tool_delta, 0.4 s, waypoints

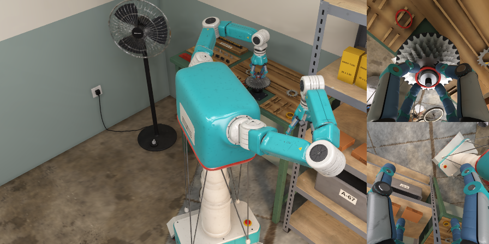R 396 1003 1113, 0 100 0, -31 0 95, 126, tips 0 -73 123, 72 0 123, 0 72 123, -72 0 123. L 320 1134 1725, 0 100 0, 76 0 64, 40, tips 0 27 123, 26 0 123, 0 -27 123, -27 0 123. Base. Camera 1263, -4 64 77, 100 7 0

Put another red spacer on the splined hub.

R500500500500500500500i500500500r500500500 L500501508500500500485t500497499i496500499m500504498r504500498 B500500500
